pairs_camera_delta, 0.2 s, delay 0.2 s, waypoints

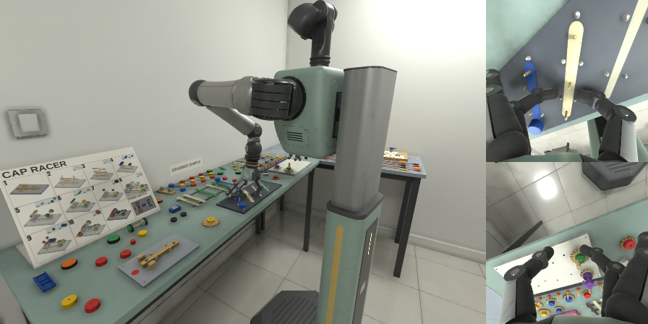R 367 -27 1373, 0 96 27, -78 17 -60, 41, tips 0 -31 145, 23 102 129, 0 28 146, -23 102 129. L 27 165 1073, -9 97 23, 96 2 29, 24, tips 0 22 129, 23 -99 132, 0 -20 131, -23 -101 131. Base. Camera 460, -1 -96 -27

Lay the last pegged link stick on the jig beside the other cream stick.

R: position x=+0 y=-1 z=+1 rotation rx=+0.0 ry=+0.1 rz=+0.0 grip=+1 thumb thumb_x=+0 thumb_y=+0 thumb_z=+0 index index_x=+0 index_y=+0 index_z=+0 middle middle_x=+0 middle_y=+0 middle_z=+0 ring ring_x=+0 ring_y=+0 ring_z=+0 | L: position x=-10 y=-31 z=+2 rotation rx=+0.1 ry=+0.5 rz=+0.1 grip=+1 thumb thumb_x=+0 thumb_y=+0 thumb_z=+0 index index_x=+0 index_y=-3 index_z=-3 middle middle_x=+0 middle_y=+0 middle_z=+0 ring ring_x=+0 ring_y=-2 ring_z=-2 | base forward=+0 left=+1 turn_left=+0.0
